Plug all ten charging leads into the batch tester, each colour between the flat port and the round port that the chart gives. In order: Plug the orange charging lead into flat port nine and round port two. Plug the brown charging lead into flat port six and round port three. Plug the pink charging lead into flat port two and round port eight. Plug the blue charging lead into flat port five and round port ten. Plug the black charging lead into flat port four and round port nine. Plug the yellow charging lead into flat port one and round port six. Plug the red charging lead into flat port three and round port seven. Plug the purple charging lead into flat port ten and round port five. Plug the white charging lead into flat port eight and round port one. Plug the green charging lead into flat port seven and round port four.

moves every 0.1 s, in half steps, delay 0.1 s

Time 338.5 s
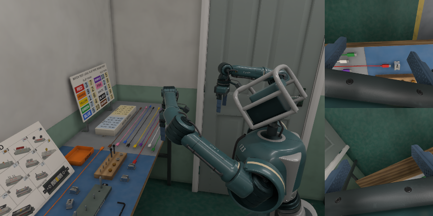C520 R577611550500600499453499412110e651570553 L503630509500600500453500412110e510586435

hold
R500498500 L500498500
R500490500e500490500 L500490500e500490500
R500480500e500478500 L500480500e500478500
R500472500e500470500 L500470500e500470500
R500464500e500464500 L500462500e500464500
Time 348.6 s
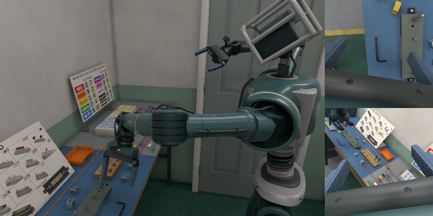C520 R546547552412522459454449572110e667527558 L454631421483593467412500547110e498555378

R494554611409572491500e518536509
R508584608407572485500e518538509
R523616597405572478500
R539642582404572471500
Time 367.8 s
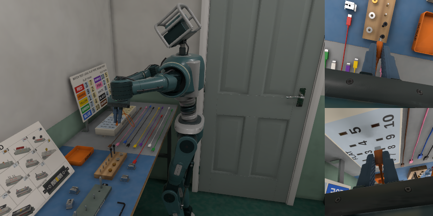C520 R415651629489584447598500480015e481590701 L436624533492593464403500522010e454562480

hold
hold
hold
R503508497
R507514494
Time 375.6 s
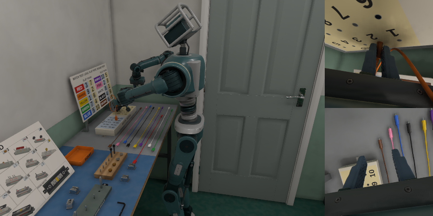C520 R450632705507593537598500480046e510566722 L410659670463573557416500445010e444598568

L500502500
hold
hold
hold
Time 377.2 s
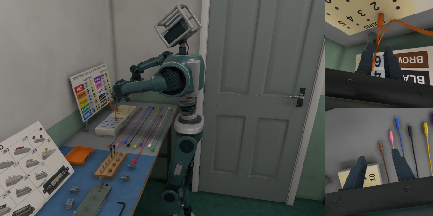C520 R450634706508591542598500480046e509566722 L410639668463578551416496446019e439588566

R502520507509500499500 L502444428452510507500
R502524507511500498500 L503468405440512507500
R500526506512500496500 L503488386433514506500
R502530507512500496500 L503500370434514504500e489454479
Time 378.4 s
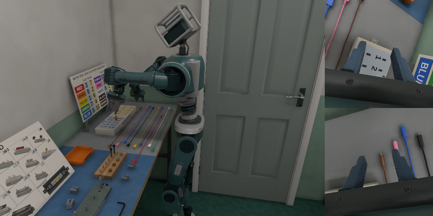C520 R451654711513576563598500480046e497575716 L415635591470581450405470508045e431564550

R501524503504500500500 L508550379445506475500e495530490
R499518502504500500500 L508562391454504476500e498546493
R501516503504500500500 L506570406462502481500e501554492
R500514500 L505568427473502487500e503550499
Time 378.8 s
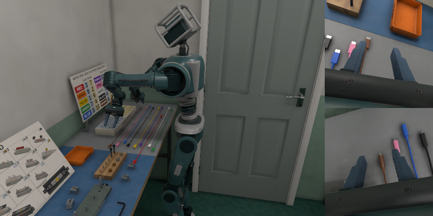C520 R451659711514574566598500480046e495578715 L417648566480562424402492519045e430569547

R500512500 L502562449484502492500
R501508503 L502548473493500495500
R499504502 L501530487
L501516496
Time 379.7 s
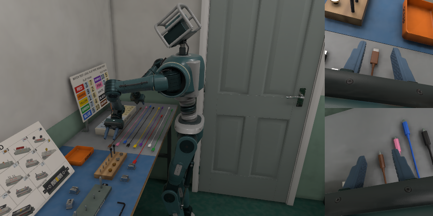C520 R451661711514573567598500480046e494580714 L418661556483554418402500520045e431580546

hold
hold
hold
hold
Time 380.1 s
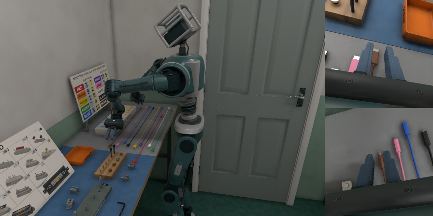C520 R451661711514573567598500480017e494580714 L418661556483554418402500520021e431580546

R500502500500500500507 L500502500500500500505
R502508501 L500506500
R502516501500498500497 L500514500500500500496
R499522502 L501522498
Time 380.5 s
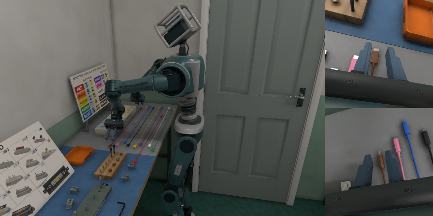C520 R451663711514573567598500480022e494580714 L418662556483554418402500520026e431580546

R499526502 L501528498
R499530502 L499532497
R499530502 L498530499
R499526502 L500526500
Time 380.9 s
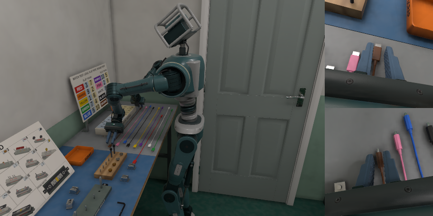C520 R451669712514573567598500480017e493583712 L417668555483554418402500520021e432585547

R500520500 L500518500
R500512500 L501512498
R500506500 L500506500
hold
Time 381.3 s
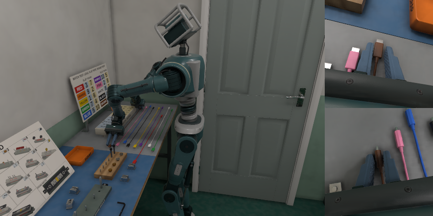C520 R451672712513573567598500480017e492585711 L418671555483554418402500520021e433588549

hold
R500506500499500502482 L500506500502502501479
hold
hold
hold
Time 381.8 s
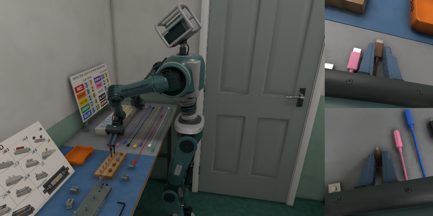C520 R452672712513573567598500480011e492585711 L418671555482554418402500521015e434588549

hold
hold
R494492498e499488502 L494492504
R491474495496498500500e503476508 L495474509504500500500
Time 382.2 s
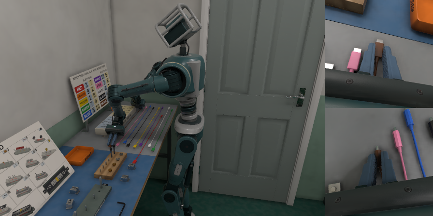C520 R451671712513573567598500481010e492585711 L418671556482554418402500521015e433587548

R490446487491500501500 L499446515510500497500
R489424479483500504500 L503422520517500496500
R479406471472500506500 L500406534528500494500e484416457
R467398464460500508500 L496398544538500491500e489410446
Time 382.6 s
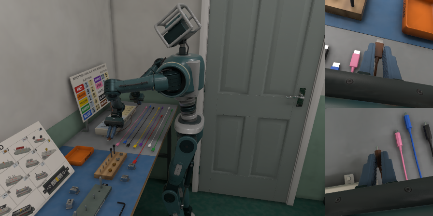C520 R448656707511582557598500481010e497576716 L417655561484566426402500521015e430574542

R453398454449500510500e521470512 L492396555550500487500e496418432
R445404449439500513500e527464515 L491404563560500484500e504434424
R437416448434500515500 L488416570564500484500
R427428446431500516500 L484428575569500484500
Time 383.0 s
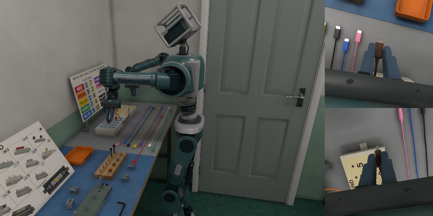C520 R438636698504597523598500481010e502569719 L416636572491589455402500521015e430561530

R422446446430500516500 L481446576571500482500
R424462447427500517500 L480464574571500482500
R431482452427500517500 L485488567571500482500e513536443
R439504459431500516500e477540487 L486506559570500484500
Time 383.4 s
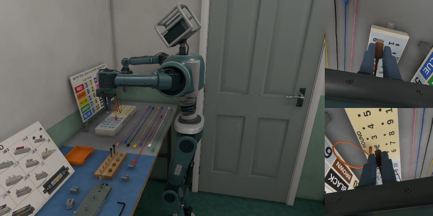C520 R422625686494595469598500481010e500569718 L412625589502600508402501522015e433561515

R452528469439502513500e482546485 L488530549561500487500
R466550476451502511500e481552482 L491554535549500489500
R480574486467500509500 L497578520533500493500
R490584494481500505500 L496588509519500496500
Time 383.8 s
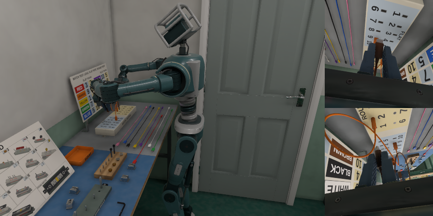C520 R412636679486571431598500480010e494583713 L409635599511586550402500522015e437577505

R497582497 L500584504510500497500
R498572499 L501572503
R500552500500500500500 L500552500
R502534501 L501534498
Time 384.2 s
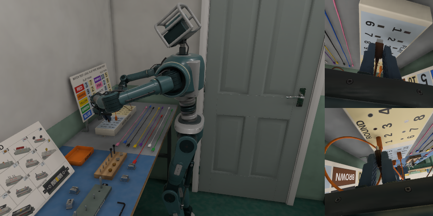C520 R412650679485568428598500480010e492590710 L409650599512584553402500522015e438585506

R502516501 L502516501
hold
hold
hold
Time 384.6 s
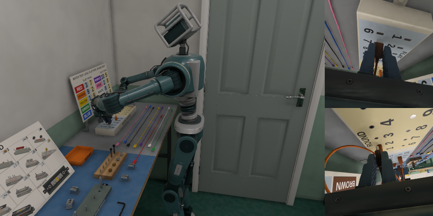C520 R412653679485568428598500480010e491592708 L409653599512584553402500522015e438587507

R500500500
hold
hold
hold
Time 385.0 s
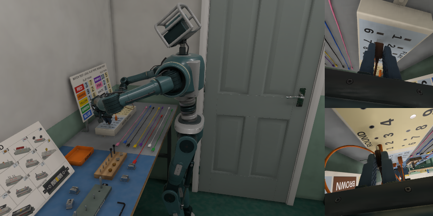C520 R412653679485568428598500480010e491592708 L409653599512584553402500522015e438587507

hold
hold
hold
hold
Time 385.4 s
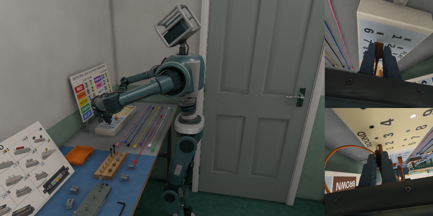C520 R412653679485568428598500480010e491592708 L409653599512584553402500522015e438587507

R500506500 L501506498
R500510500 L501510498
R503512499 L501512498
R503514499 L500510500
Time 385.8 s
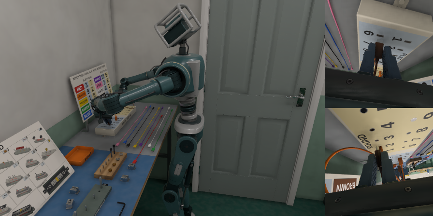C520 R412655679485568428598500480010e491593708 L409654599512584553402500522015e438587507

R500514500 L500510500
R500514500 L500512500
R500516500 L500516500
R499520502 L501522498
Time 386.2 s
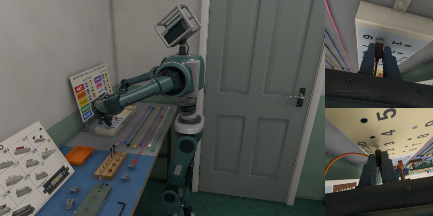C520 R412658678485568428598500480010e491594707 L409657599512584553402500522015e438589508

R499530504e489504489 L500532496
R500540504e490510487 L500542496
R500536506 L500540496
R500530504
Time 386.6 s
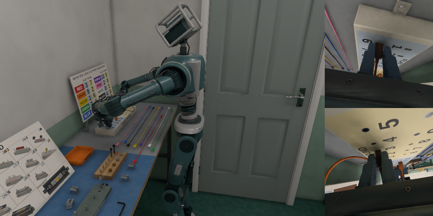C520 R412659678485566427598501480010e489595705 L410659599512582556402499522015e439591508

R499518504 L499518497
R499504502 L501506498
R499502502 L501502498
hold
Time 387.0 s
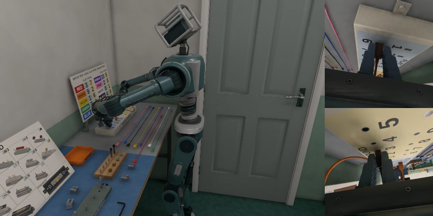C520 R412659678485567427598500480010e489595706 L409659599512583554402500522015e439591508

R499502502
hold
hold
R499502502502500501510 L501502498498500499510
R499502502502500501509 L501502498498500499508
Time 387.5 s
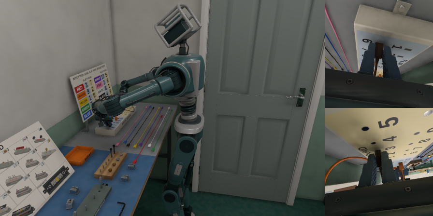C520 R412659678485568428598500480011e490595706 L410659599512584554402500522015e439590508

hold
hold
R501496498 L499498502
R500484500 L499486502
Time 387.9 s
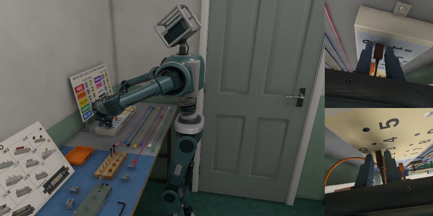C520 R412659679485568428598500480019e490595706 L410659599512584553402500522023e439590508

R500466500 L500470500
R500440500 L499448497e496470488
R502418501503500499500 L501428498499500502500e495458485
R507406505512500496500 L501412496492500503500e490444492
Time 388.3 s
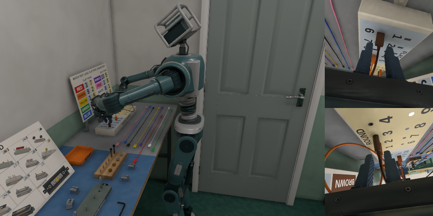C520 R412650679485568429598501480019e492591709 L409650599512584553402500522023e438587507

R515408510524500494500 L504408491481500504500
R529428520540500490500e521432528 L509422482470500506500
R540452528554500487500e524432522 L515442472458500509500
R553478540564500484500e520444516 L518466458444500511500
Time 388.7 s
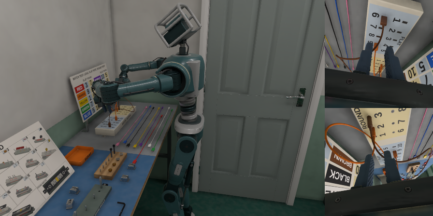C520 R416632682489584448598500480019e497578716 L411632596508592538402500522023e436573506

R565496549571500482508e518452514 L522486448435500513513
R573510556574500481500 L527506442430500514500
R580516559576500482523 L529516436430498516518
R586524561576500482500 L532528433430500516500e488476570
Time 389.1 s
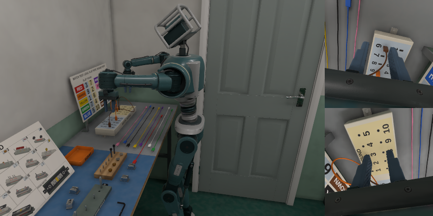C520 R431631694500600500598500480032e502568719 L416630584499599489402501521040e433562516

R586534561574502481500 L533538431430500516500
R582544560576502480500 L532550435430500516500
R579554556574500479500 L531562441434500515500
R567562547566500485500 L526570450444500513500
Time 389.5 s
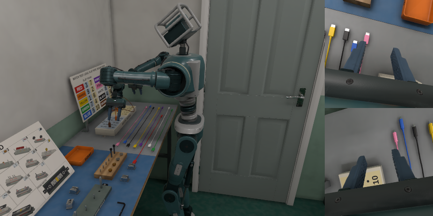C520 R451641709513579560598500479046e501569719 L424641568486575436402500521046e430563537

R558572539554500487500 L522576459455500511500
R545574528540500490500 L517574472469500507500
R531568519526500495500 L511566483481500504500e511550538
R517552511512500496500 L506548490491500501500e508534523
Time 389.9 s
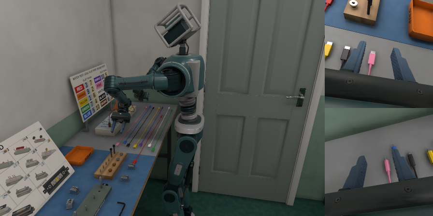C520 R461654715517557581598500480046e495577715 L428655561483556419402500521046e431575547

R507534505 L503532497
R502518501 L503516499
hold
L500500500
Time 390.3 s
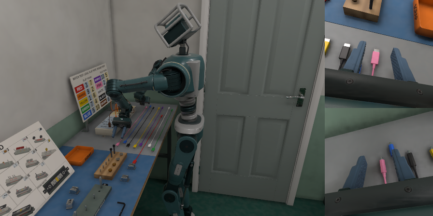C520 R462661716517554582598500480046e493582713 L429661560483554418402500521046e432581550

hold
hold
hold
R500504500500500500478 L500504500500500500481
R500510500500500500471 L500510500500500500475
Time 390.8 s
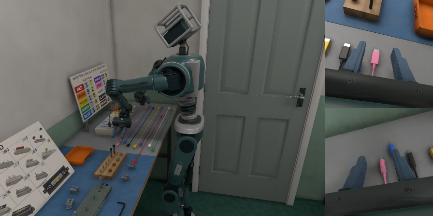C520 R462661716517554582598500480046e493582713 L429661560483554418402500521046e432580550

R500518500 L500518500
R500524500500498500500 L498526499500502500500
R502530501 L499530497
R502532501 L501532498
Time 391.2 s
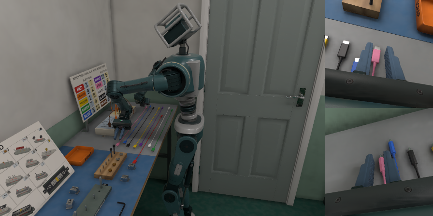C520 R462665716517554582598500480017e492584712 L428664560482554418402500521021e433583551

R500528500 L500530500
R500522500 L500522500
R500514500 L500514500
R500508500 L500510500
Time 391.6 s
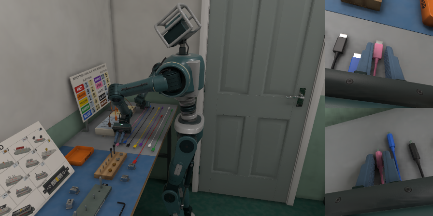C520 R463671716517554582598500480017e491588710 L429671560482554418402500522021e434588552

R498504499
hold
hold
R498504499497500501483 L500506500502502501479
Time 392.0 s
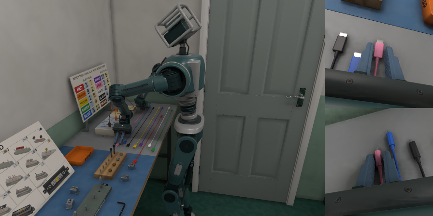C520 R463671716517554583598500480017e491588710 L429671560482554418402500522021e434588553

hold
hold
hold
hold
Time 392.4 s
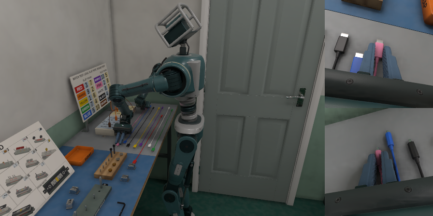C520 R463671716517554582598500480011e491588710 L429671560481554418403500522015e434588553

hold
hold
hold
R494490498e499486504 L494492504
